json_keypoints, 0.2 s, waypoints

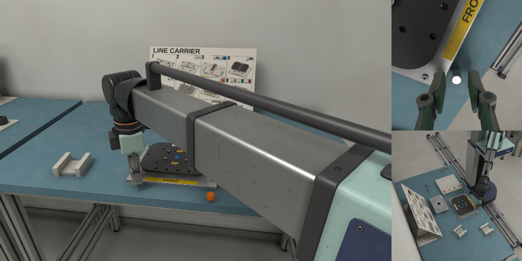R 606 -510 886, 0 0 -100, -47 88 0, 28. Base. Camera 385 -22 1279, 12 -88 -46, -99 -14 0
{"arm": {"points": [606.4, -509.2, 1005.8, 617.5, -530.6, 885.8, 594.9, -488.4, 885.7]}, "base": [0.0, 0.0, 0.000]}

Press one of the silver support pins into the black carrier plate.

{"arm": {"points": [605.9, -509.8, 999.7, 617.0, -531.1, 879.7, 594.5, -488.8, 879.7]}, "base": [-0.2, 0.0, 0.000]}
